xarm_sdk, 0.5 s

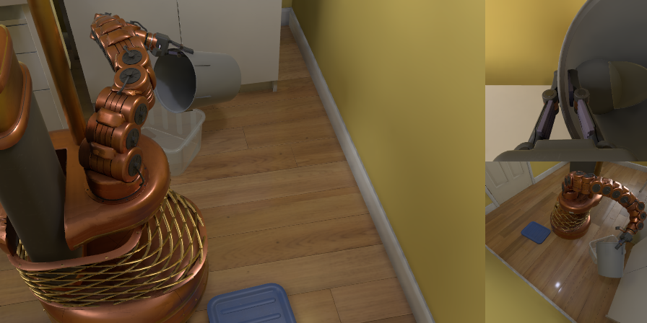R 321 610 466, 92 -16 -36, -39 -27 -88, 5. Camera 222 -1070 1674, 12 67 -73, 98 -18 -1
arm.set_servo_cartesian([321.3, 609.6, 465.6, -112.1, -18.4, -92.8])
arm.set_gripper_position(42)

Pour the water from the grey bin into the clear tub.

arm.set_servo_cartesian([297.4, 603.5, 459.0, -105.1, -12.8, -93.2])
arm.set_gripper_position(0)
